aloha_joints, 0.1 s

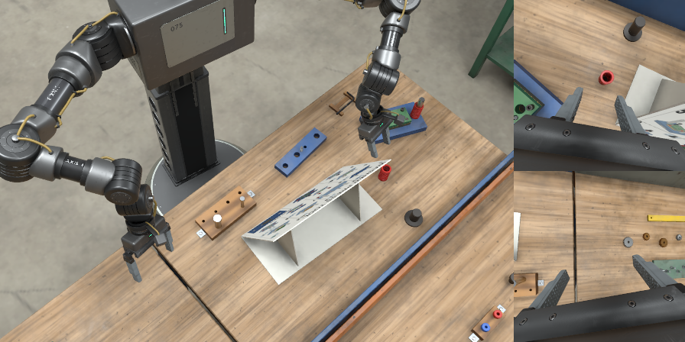R joints 108 52 -117 112 -67 -18 -57, 560 -391 271, 40 -11 -91, 35 -90 26, 110. L joints 79 54 -106 106 -56 -35 -29, 535 396 121, 40 12 -91, 28 -96 -1, 56. Torso joints 907. Base. Camera 1124 -447 1679, -40 26 -88, 53 85 1
[1.384, 0.950, -1.853, 1.852, -0.978, -0.614, -0.500, 0.51, 1.885, 0.916, -2.043, 1.959, -1.166, -0.318, -0.996, 1.00, 0.907, 0.000, 0.000, 0.000]

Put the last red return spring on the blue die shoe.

[1.341, 0.899, -1.857, 1.728, -0.879, -0.586, -0.609, 0.51, 1.887, 0.917, -2.042, 1.963, -1.168, -0.318, -0.993, 1.00, 0.907, 0.000, 0.000, 0.000]
